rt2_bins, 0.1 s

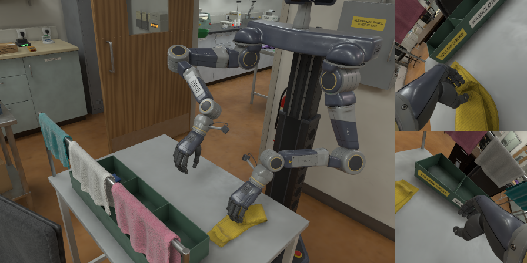R 511 -89 154, 0 0 -100, 100 4 0, 34, tips 14 23 125, 21 71 126, 4 72 125, -12 72 122, -28 74 109. L 456 117 33, 0 0 -100, -98 20 0, 26, tips 15 -26 124, 21 -68 125, 4 -68 125, -12 -68 121, -28 -69 109. Base. Camera 1141 589 794, -62 -63 -46, -73 68 4

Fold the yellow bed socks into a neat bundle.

0 128 128 128 128 128 128 164 128 128 128 128 128 128 128 128 128 128 128 128 128 128 128 128 128 128 128 128 128 184 128 128 128 128 128 128 128 128 128 128 128 128 128 128 128 128 128 128
